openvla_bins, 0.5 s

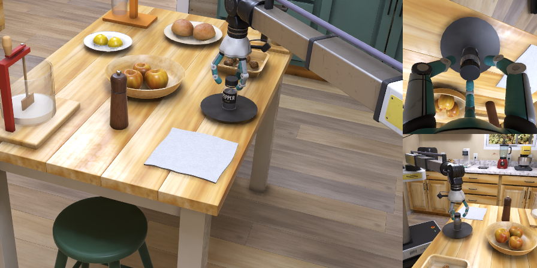R 94 -164 1854, -7 84 54, -50 43 -75, 61, tips 0 -38 147, 33 20 146, -34 20 146. Camera 954, 6 -84 -53

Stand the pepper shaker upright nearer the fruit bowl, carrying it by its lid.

127 128 128 128 128 128 77 128 136 128 123 125 128 133 125 128
